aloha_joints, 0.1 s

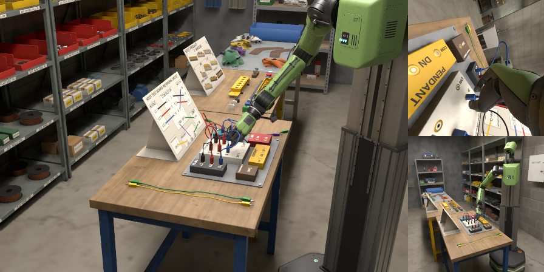R joints -40 39 100 -9 -8, 298 -382 876, 36 -43 -83, 81 59 4, 13, tips 15 27 124, 15 67 125, 6 43 74, -10 40 66. Torso joints 888. Base. Camera 1401 1018 1676, -52 -76 -40, -83 56 1
[-0.702, 0.685, 1.754, -0.164, -0.135, 0.14, 0.015, 0.027, 0.124, 0.015, 0.067, 0.125, 0.006, 0.043, 0.074, -0.010, 0.040, 0.066, 0.888, 0.000, 0.000, 0.000]

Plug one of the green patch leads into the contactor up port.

[-0.752, 0.735, 1.832, -0.208, -0.071, 0.14, 0.015, 0.027, 0.124, 0.015, 0.066, 0.125, 0.006, 0.043, 0.074, -0.010, 0.040, 0.066, 0.888, 0.000, 0.000, 0.000]
